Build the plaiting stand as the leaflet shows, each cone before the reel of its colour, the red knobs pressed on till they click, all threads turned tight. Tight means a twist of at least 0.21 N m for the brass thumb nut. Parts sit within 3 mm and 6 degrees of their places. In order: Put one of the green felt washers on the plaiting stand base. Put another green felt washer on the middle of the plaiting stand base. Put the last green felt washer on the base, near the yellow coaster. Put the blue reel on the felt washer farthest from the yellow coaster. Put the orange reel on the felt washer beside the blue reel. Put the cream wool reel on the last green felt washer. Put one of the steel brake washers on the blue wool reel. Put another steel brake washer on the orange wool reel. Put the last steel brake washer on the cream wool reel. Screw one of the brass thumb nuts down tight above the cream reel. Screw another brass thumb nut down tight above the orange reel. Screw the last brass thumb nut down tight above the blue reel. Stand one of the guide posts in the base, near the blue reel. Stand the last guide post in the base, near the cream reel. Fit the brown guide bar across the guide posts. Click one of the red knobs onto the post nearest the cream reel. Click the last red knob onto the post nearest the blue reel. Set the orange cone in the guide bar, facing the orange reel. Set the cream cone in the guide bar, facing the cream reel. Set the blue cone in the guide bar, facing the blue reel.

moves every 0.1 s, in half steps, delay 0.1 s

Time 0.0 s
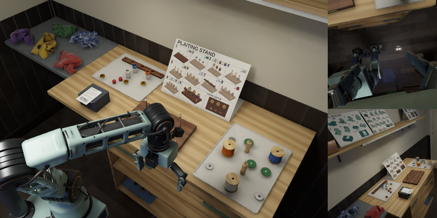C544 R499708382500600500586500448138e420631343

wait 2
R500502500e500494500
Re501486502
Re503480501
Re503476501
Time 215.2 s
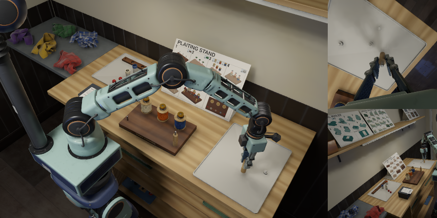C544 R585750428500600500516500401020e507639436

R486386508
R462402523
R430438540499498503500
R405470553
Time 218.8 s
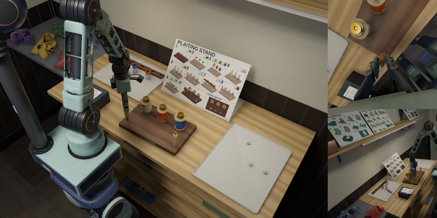C544 R456744502499600501524501403020e442599458

R498528501
R500528500
R500522500
R500512500
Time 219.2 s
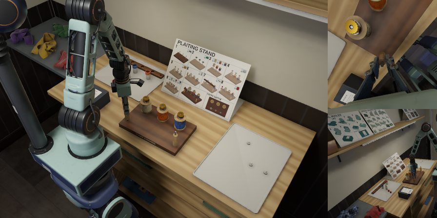C544 R456749503499600501524501403020e444601463

hold
hold
hold
R500500500500500500512
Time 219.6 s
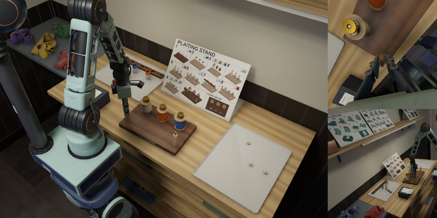C544 R456751503500600501524501403020e444602464

hold
hold
hold
R500492500
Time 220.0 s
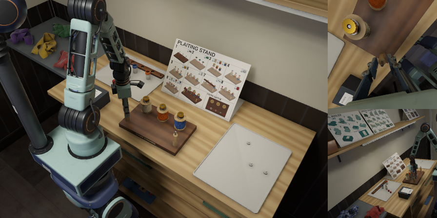C544 R456751503500600501524501403033e444602464

R500478500
R500460500
R500440500
R500436500
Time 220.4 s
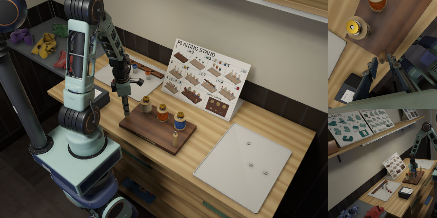C544 R456746503500600501524501403033e442600459

R500442500
R500454500
R500466500
R500482500
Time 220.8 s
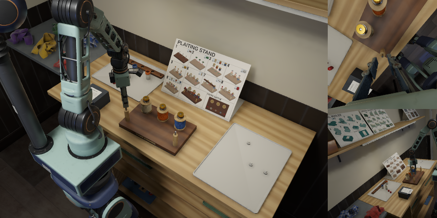C544 R456733503500600502524502403033e438596448

hold
hold
hold
B500501500
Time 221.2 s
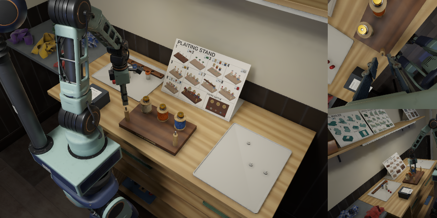C544 R456731503500600501524501403032e437595446

B500504500
B500507500
B500511500
B500515500
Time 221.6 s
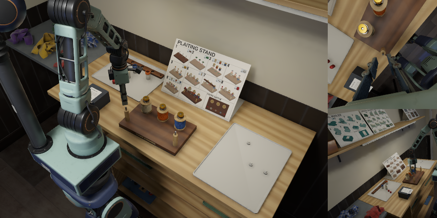C544 R454731504499600501524501403033e436595447

B500519500
B500523500
B500526500
B500529500
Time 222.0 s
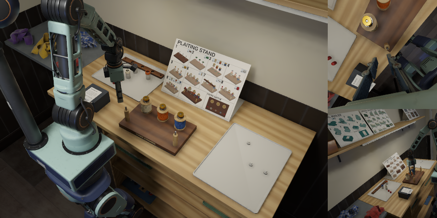C544 R447731509499600501524501403033e427595454

B500531500
B500532500
B500534500
B500537500
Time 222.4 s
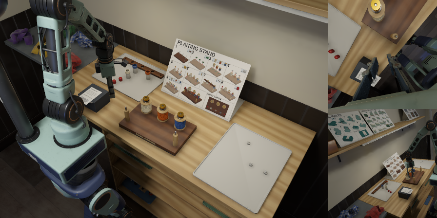C544 R437731516499600501524501403033e419595460

B500538500
B500538500
R502498499 B501539500
B501538500
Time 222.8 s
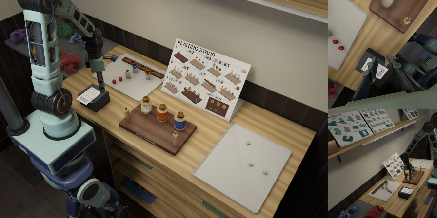C544 R423731527499600501524501403033e402595473

B500537500
B500536500
B500535500
B500534500
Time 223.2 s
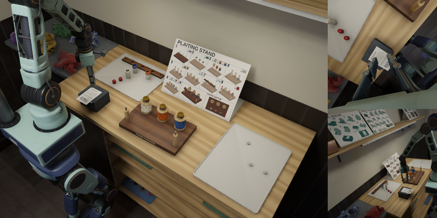C544 R411730536500600501524501403033e393595480

B500531500
B500528500
B500526500
B500523500
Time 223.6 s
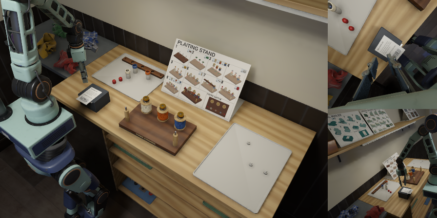C544 R400731544500600501524501403033e382595488

B500520500
B500516500
B500511500
B500508500
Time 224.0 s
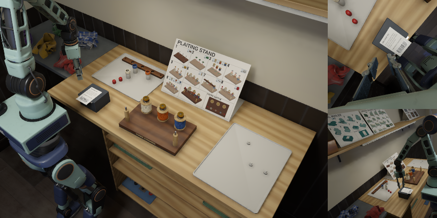C544 R393731550500600501524501403033e374595494

hold
hold
hold
hold
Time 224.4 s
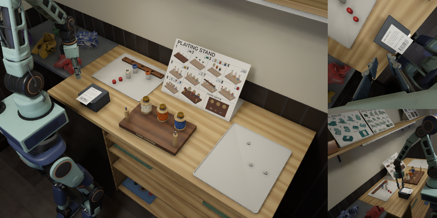C544 R392731551500600501524501403033e373595494

hold
R516504513500504500514
R535508526500510500500
R558512545500518500500
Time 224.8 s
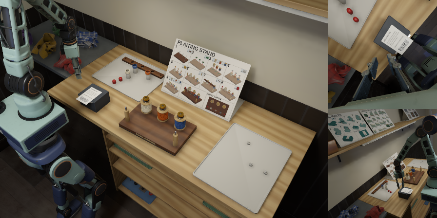C544 R394731552500600501522501402039e375596498

R577516559500524500500
R592520570500530500500
R600522577500532500500
R602522576500532500500
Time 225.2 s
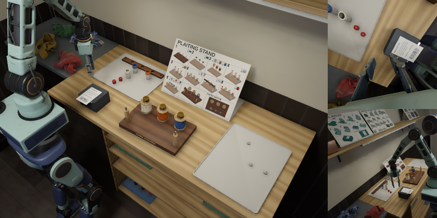C544 R409734564499600501506501400047e382601509

R602522576501532497500
R603522578501532497500
R603522578501532497500
R604522578502532499500
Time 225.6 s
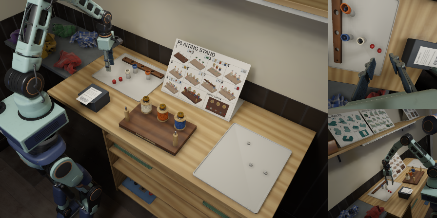C544 R430739580499600500482499402047e393613524

R602520576502532499500
R602520576501532497500
R602524576501532497500
R591528572503528497500
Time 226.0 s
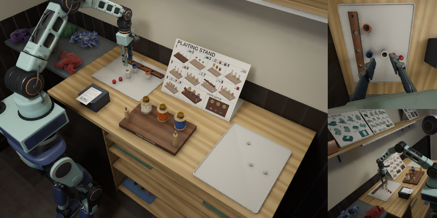C544 R453743597499600499458499409047e405631538

R581530563503524497500
R564538549503518497500
R542552532502514499500
R523550519
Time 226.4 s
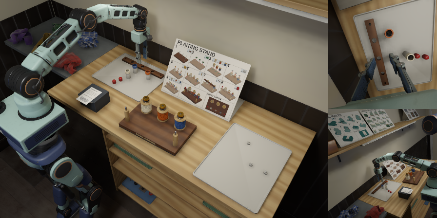C544 R471752611499600499442499419047e417664547

R510538509
R502520504
R501508502
hold
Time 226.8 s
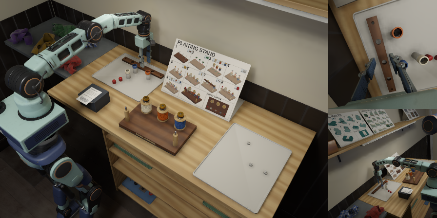C544 R473759612499600499440499420047e418670547

hold
R501512497
R502526495
R502534495
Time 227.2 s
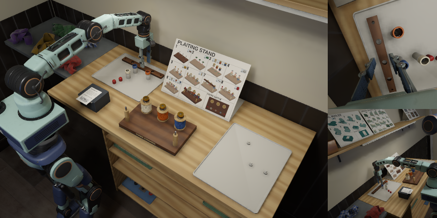C544 R473760612500600500440500420047e418670547

R502532499
R502524499
R500518500
R500508500
